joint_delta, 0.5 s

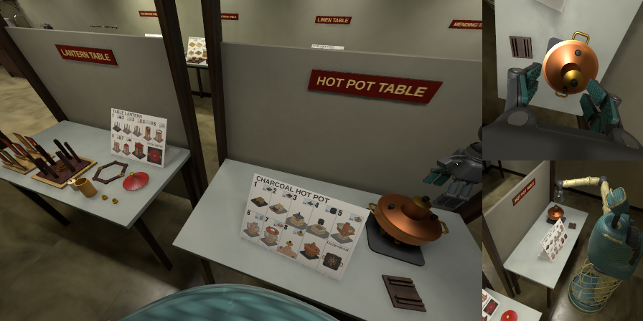R joints 121 70 58 104 -81 -85 -56, 685 -484 329, 0 0 -100, 100 -6 0, 81. Torso joints 756. Base. Camera 131 23 812, 71 22 -67, 29 -96 0

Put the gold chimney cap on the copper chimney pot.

R522539501596489481563531 T501 B500500500
